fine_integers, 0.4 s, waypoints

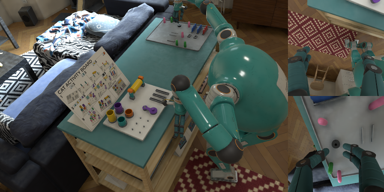R 489 -697 867, 0 1 -100, 40 92 1, 34, tips 0 -26 146, 12 25 147, -12 25 147. L 241 378 1007, 0 0 -100, 0 -100 0, 126, tips 0 75 145, 12 -74 147, -12 -74 147. Base. Camera 75 1052 1923, 30 -62 -72, -94 -29 -14
48861,-69691,86666,-6370,-30755,-189,3425,0,-2613,14560,1151,2521,14654,-1152,2525,14704,24135,37803,100726,31408,2,31,12610,0,7513,14545,1151,-7403,14656,-1151,-7404,14656,0,0,0

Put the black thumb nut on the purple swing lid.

48672,-69924,81889,-6509,-30822,-74,3451,0,-2584,14553,1152,2602,14645,-1152,2591,14695,24150,37811,100738,31410,3,32,12610,0,7514,14545,1151,-7403,14656,-1151,-7404,14656,-6,9,1
